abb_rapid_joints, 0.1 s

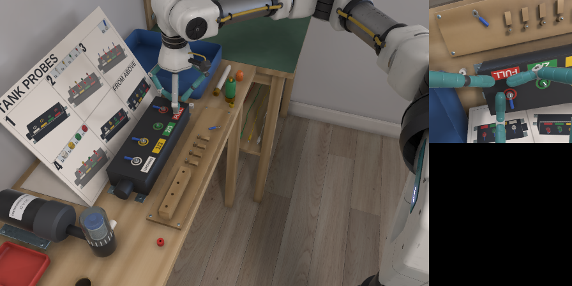R joints 94 50 -85 107 87 -92 1, 615 -232 69, 3 0 -100, 55 83 2, 20, tips 0 -16 168, 14 8 167, -14 8 168. Torso joints 265. Base. Camera 204 397 741, 29 -61 -73, -90 -44 1
MoveAbsJ [93.8,49.6,-85.4,107.0,87.5,-92.0,0.9], vmax, fine, tool0;
g_MoveTo 19.8;
Set_thumb [0.0,-16.0,167.8];
Set_index [14.3,8.4,167.2];
Set_middle [-14.1,8.0,167.6];
Set_torso [265.1];
Set_base [0.0,0.0,0.0];

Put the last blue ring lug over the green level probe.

MoveAbsJ [93.2,58.4,-86.4,119.7,86.7,-89.6,-12.1], vmax, fine, tool0;
g_MoveTo 19.9;
Set_index [13.7,8.0,167.2];
Set_middle [-13.6,8.0,167.8];
Set_torso [264.2];
Set_base [0.1,0.0,0.0];
